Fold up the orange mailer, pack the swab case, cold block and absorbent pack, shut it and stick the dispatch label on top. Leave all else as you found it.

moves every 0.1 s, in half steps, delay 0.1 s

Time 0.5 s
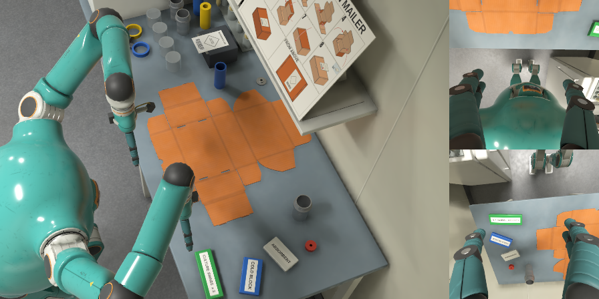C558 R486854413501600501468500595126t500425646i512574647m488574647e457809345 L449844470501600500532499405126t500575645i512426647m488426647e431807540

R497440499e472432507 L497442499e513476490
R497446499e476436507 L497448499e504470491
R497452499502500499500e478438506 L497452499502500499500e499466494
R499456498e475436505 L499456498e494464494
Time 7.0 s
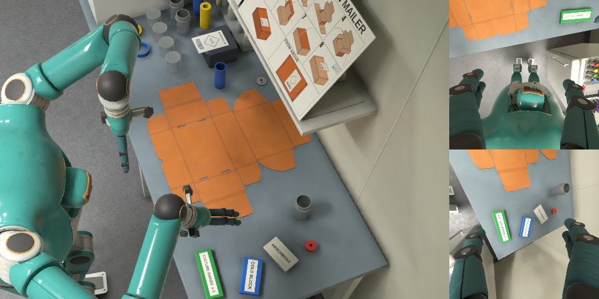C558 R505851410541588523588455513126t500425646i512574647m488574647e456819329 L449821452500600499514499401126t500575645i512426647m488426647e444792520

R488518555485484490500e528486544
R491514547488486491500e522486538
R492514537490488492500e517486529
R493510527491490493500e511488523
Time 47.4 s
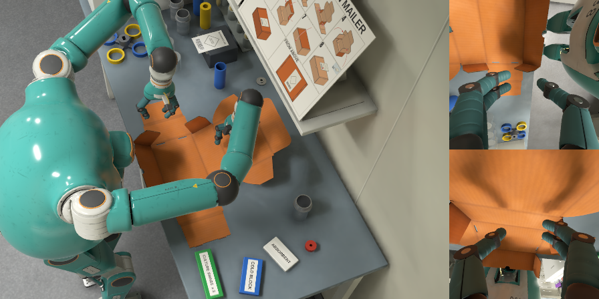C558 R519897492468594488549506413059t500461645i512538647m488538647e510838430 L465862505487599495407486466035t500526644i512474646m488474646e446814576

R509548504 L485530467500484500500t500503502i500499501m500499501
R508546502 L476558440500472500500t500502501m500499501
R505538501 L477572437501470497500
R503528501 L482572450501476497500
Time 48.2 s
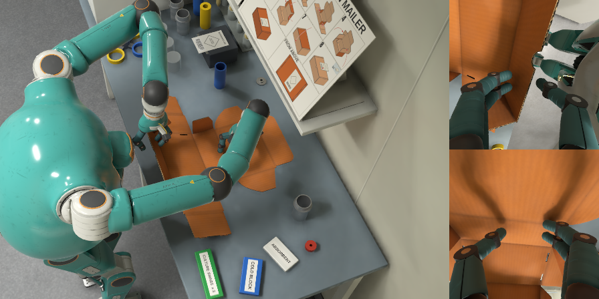C558 R520908492466593486548505412060t500461645i512538645m488538647e507844435 L462884492490599494417488446039t500529645i512472647m488472647e455825569

R503518501i500499502 L561460509510496485500
Ri500499503 L559452505515492478500
L558450503519488473500
L559452505523484468500
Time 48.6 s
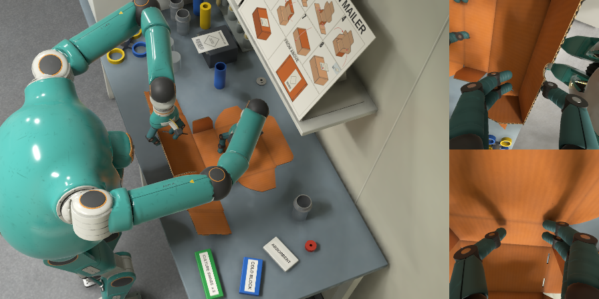C558 R520908492466593486548504412059t500461645i512538645m488538647e508844435 L475875493504600504419506441040t500529645i512472647m488472647e457815564

Ri500500503 L561458506528476465500
L563462505533470462500
Ri500500503 L561470506534460466500e523446421
Ri500500503 L559480505532450472500e517436411
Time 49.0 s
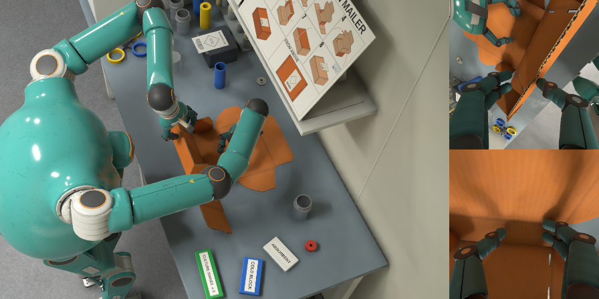C558 R520908492466593485548504412059t500461645i512538646m488538647e508844435 L486867495524594526435535432040t500529645i512472647m488472647e460807555

L554490505525442483500e509434409
L548496507516438491500e505450418
Ri500501503 L545504509502436496500e504474444
L543510510490436499500
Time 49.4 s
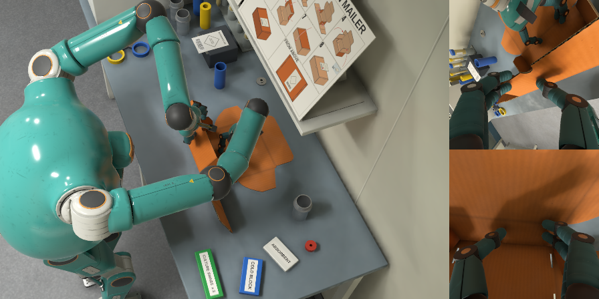C558 R520908492466593486548504412059t500461645i512537646m488538647e507844435 L497865497513586550478552417039t500528645i512472647m488472647e464794534

L540514513478438501500t500501501
L538518517470440501500t500502501
L534520519465444495500t500503501
L533524520460450491500t500504501
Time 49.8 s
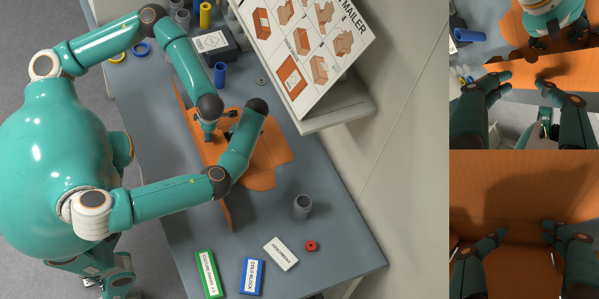C558 R520908492466593485548504412059t500461645i512537647m488538647e508844435 L504868500494594533518534408037t500526645i512472647m488472647e465800540

L527524519453460491500
Ri500502502 L521520516447472492500t500505501
L510512513450496497500t500505501
L501504509456522500500
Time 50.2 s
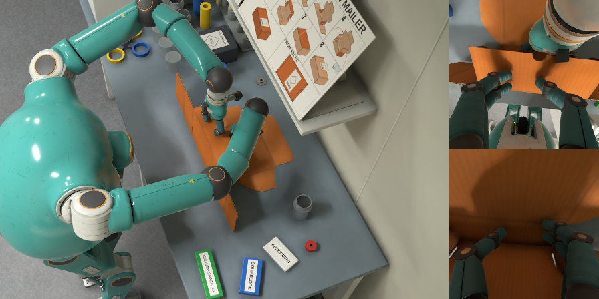C558 R520908492466593485548504412059t500461645i512538647m488538647e508844435 L508872502496600497538499408041t500530646i512472646m488472647e459807557

L493502504470546504500t500501500
L490502503484560505500t500499500
L489502504497568502500t500498499e503508498
L487502505502570499500e505502493
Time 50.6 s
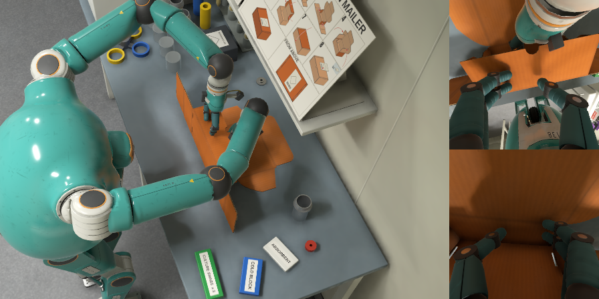C558 R520908492466593485548504412059t500461645i512538647m488538647e508844435 L506872503490599487501487401041t500530646i512472646m488472647e458812562

L488504507503570498500e505502493
Ri500502501 L488506507503564498500
L494506506503542498500
hold
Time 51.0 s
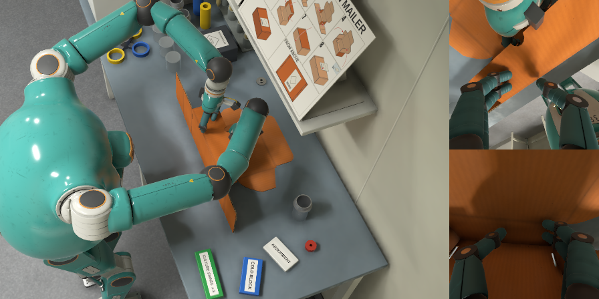C558 R520908492466593486548504412059t500461645i512538646m488538647e507844435 L503872504487599495459490409040t500529645i512473646m488472647e458812561

Li500499501
hold
Ri500502502 L503502498500498500500
L504506495505482488500
L506510494508468479500
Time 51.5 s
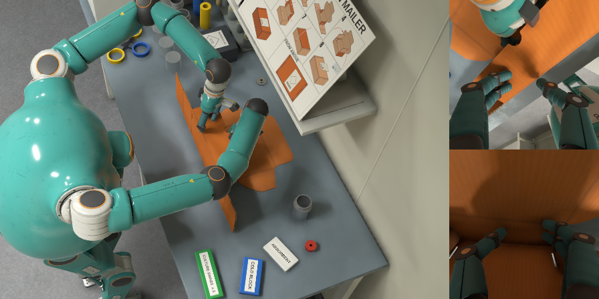C558 R520908492466593486548504412059t500461645i512538646m488538647e507844435 L503873504491600496462493408040t500529645i512472647m488472647e458811561

L502512496508472482500
L502512499506484490500
L499512498503494494500
R504516500 L496516498502498492500
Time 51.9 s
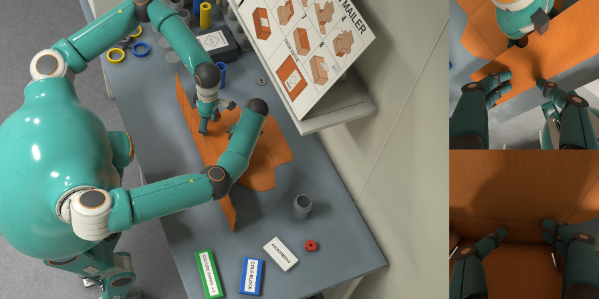C558 R520908492466593486548504412060t500461645i512538646m488538647e507844435 L503873503502600501475501403040t500528645i512472647m488471647e457809561

R514500504 L494520497502498492500i500499500
R529480502 L492522498502500492500t500501501i500500499m500502500
R551464480 L496524500t500502502
R564454451503500501500i500499499 L497524502502500499500m500504500
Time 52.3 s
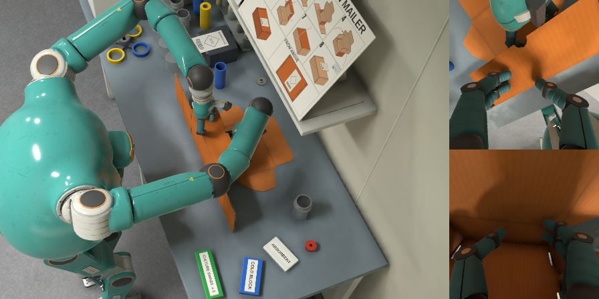C558 R524905492465593487548506413060t500461645i512540648m488538647e507843436 L502873502509600502476504403039t500527644i512472647m488470646e456808563

R557458427504504491500i500498499e530464424 Lt500501501i500502500m500503500
R541460416505508481500 Lt500497500i500505499m500505499
R526462406507512473500 Lt500494499i500507499m500508499
R517460402510516469500 Lm500508499
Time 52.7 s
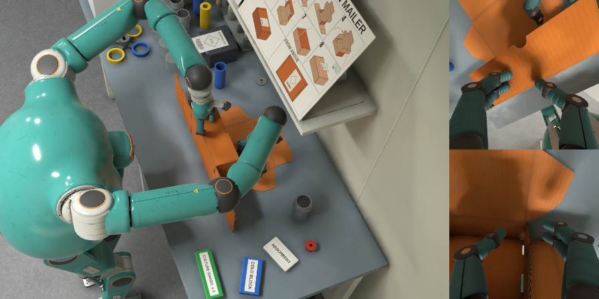C558 R536895474477597492544503410060t500461645i512538647m488538647e514834414 L502874502509600501476504403036t500525644i512476646m488469646e456808563

R511458401510516466500 Lt500496500i500502499m500507499
R506456404509514467500 Lt500498501i500499500m500506500
R492446415506510478500 Lt500500501i500497501m500505500
R478434427 Lt500501501i500497501m500503500
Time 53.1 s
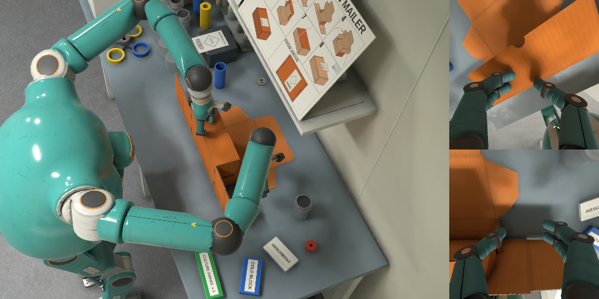C558 R537884453500600500535500406060t500461645i512538647m488538647e511827385 L502874502509600501476504403033t500524643i512477645m488471646e456808563

R471426436e472452433 Lt500502502i500497501m500502501
R466424439 Lt500502502
R450442439 Lt500503502m500501501
R436464438 Li500498500
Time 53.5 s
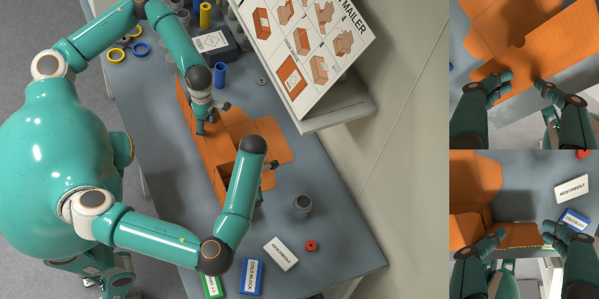C558 R529869440501600500535500406060t500461645i512538647m488538647e504818370 L502873502509600501476503403035t500525644i512475646m488472646e456808563

R425488440
R423506443
R447534461
R479560484
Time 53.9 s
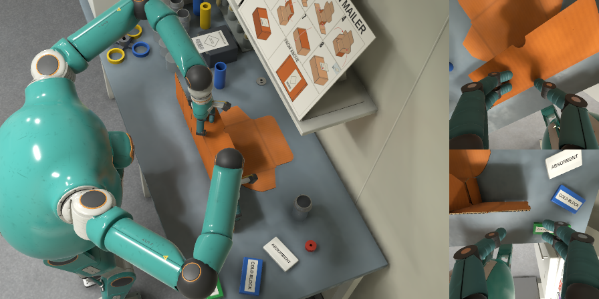C558 R514870428501600500535500406060t500461645i512538647m488538647e495815357 L502873502509600501476503403035t500525644i512473646m488472646e456808563

R497576499
R504576502 Lt500503501m500499500
R504550502
R503520501
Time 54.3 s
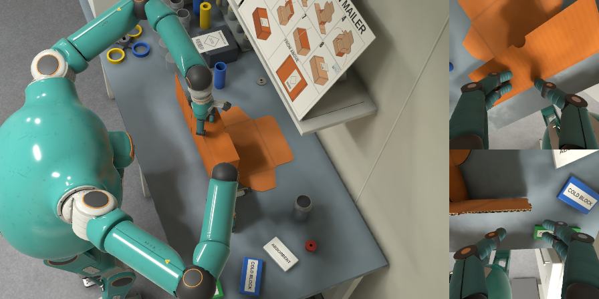C558 R514884428500600499535499406060t500461645i512538647m488538647e496821356 L502874502509600501476503403036t500525643i512473646m488472646e456808563

Lt500501502i500501500m500501501
Lt500499501i500502499m500503500
L499522505i500503499
Li500502500
Lt500500501
R502502503 Lm500502500
Lt500501501i500499500
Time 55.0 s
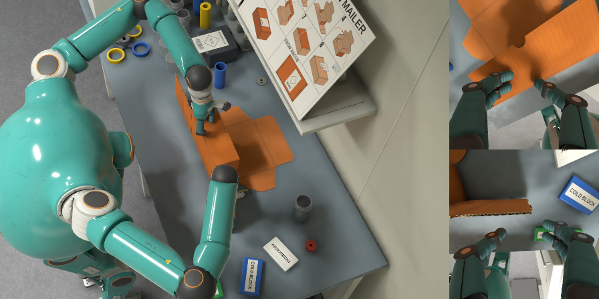C558 R514884428500600500535500406060t500461645i512538647m488538647e496821356 L502874502509600501476503403034t500525644i512476646m488472646e456808563

Lm500501500
Lt500502502i500498500m500501501
hold
R514500504 L499522505504500500500
R536502507 L496524505507500496500
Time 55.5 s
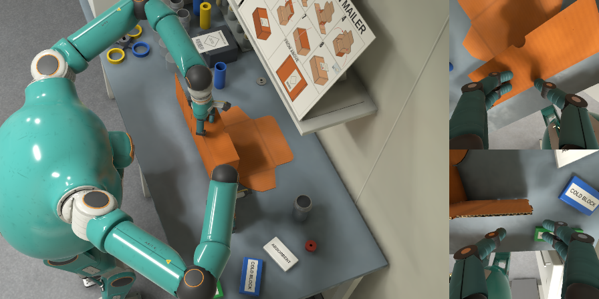C558 R515884428500600500535500406060t500461645i512538647m488538647e497821357 L502873502510600501476504403035t500525644i512474646m488472646e456808563

R554502513502500499500e513502518 L493524504506500494500
R559502514502500496500
R559502518502500492500
R557506518504500491500 Lt500503501m500500501
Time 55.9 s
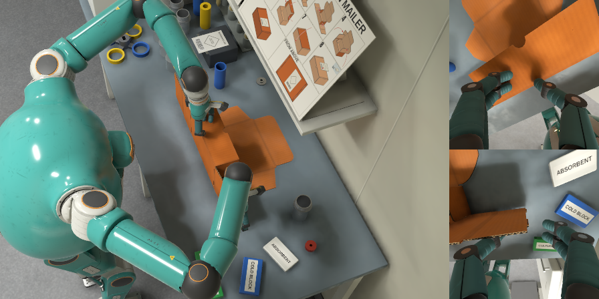C558 R526885431503600501535500406060t500461645i512538647m488538647e500822361 L502873502513599502476506403035t500525644i512474646m488472646e455807563

R559506526505500488500
R565506536504500486500 Li500499500
R565506552505500485500 Lt500503502
R558504563505500485500
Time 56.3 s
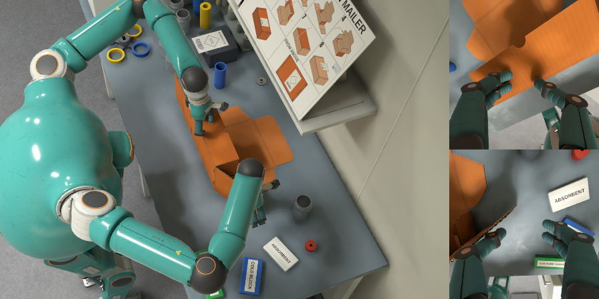C558 R540886438511599504535500406059t500461645i512538647m488538647e504825368 L502873502513599503476506403035t500525643i512473646m488472646e455807563

R547506572504500484500 Lt500502502
R537506578504500484500e526506557 Li500501500m500501500
R525506578
R513508574497500506500 Lt500503502
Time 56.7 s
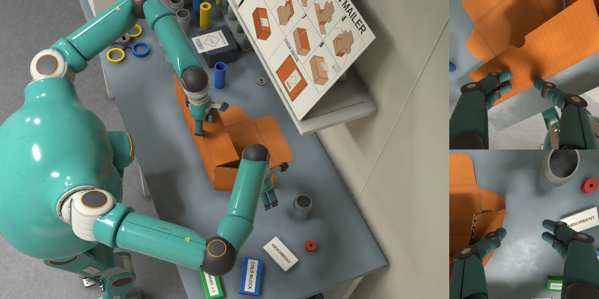C558 R548886454521598507535500406059t500461645i512538647m488538647e510828380 L502873502513599503476506403035t500524644i512473646m488472646e455807563

R503510568491502524500 Li500499500m500501500
R495512563486502536500
R490514559485500541500 Lm500500501
R485520553485500541500
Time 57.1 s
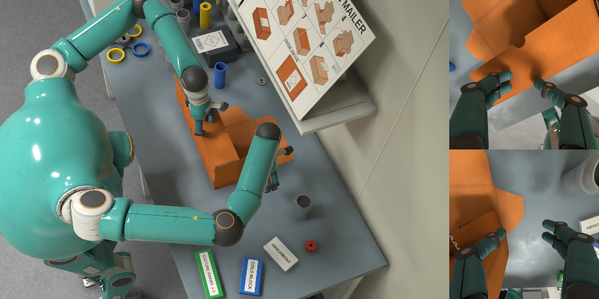C558 R546889467497600499535500406059t500462645i512538647m488538647e514831402 L502873502513599502476506403035t500525644i512473646m488472646e455807563

R479526547485500537500
R474530543486500531500
R475526533489498525500
R487516517494498513500t500499501
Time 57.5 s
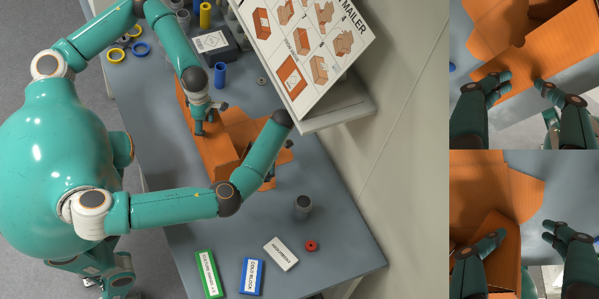C558 R540895475472596490535500406059t500462645i512538647m488538647e512836422 L502873502513599503476506403036t500525644i512473646m488472646e455807563

Rt500499501
Rt500498500
R500502500
R495506503498500504500t500505500i500495500m500495500 L497524506504500500500
